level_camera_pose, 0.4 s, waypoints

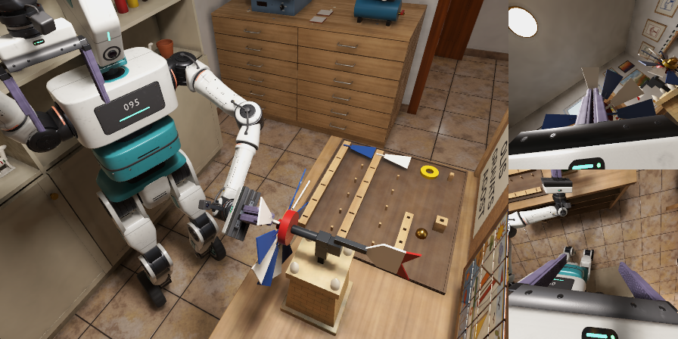R -408 372 597, 0 100 0, -75 0 -66, 128. L -18 584 456, 47 -63 -62, -39 49 -78, 4. Base. Camera 888, -5 69 72, 100 8 0
R398593399500600500425500434128 L495646364547437438461549422004 B500500500

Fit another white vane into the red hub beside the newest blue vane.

L498646363546437437461550422000
